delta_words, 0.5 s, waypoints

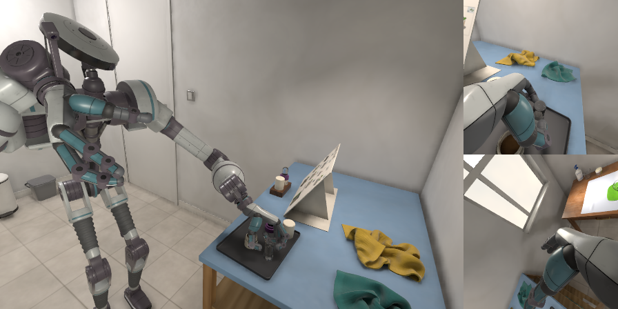R -175 144 399, 94 34 9, -7 43 -90, 119, tips 21 -14 152, 30 130 154, 6 130 155. L 159 603 633, 7 77 -63, -100 0 -10, 28, tips 24 -25 134, 25 -91 136, 9 -54 92. Camera 640, 2 37 93, 100 -5 0

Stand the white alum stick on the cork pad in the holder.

R right 0 L right 1 tipaway 0 close 10t500492500i501507500m500500500
